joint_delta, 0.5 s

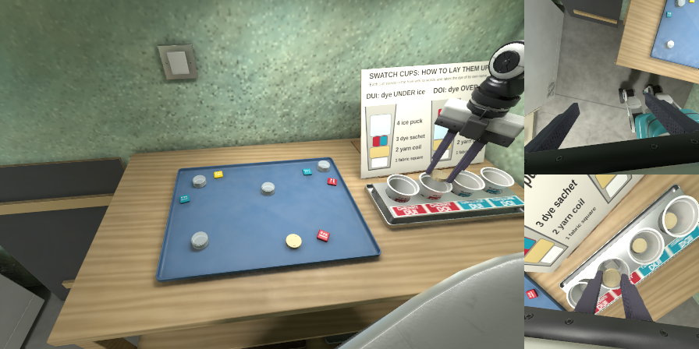R joints 74 99 -74 88 93 -91 60, 314 -625 101, 0 0 -100, -94 -33 0, 35. L joints -8 140 42 92 -36 106 -146, 342 278 426, 0 0 -100, 0 -100 0, 128. Torso joints 377. Base. Head -28 43. Camera 143 -39 491, 65 -34 -68, -47 -88 0

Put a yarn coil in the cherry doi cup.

R493501492500499515499496 L500501500500500500500500 B500500500 E500500
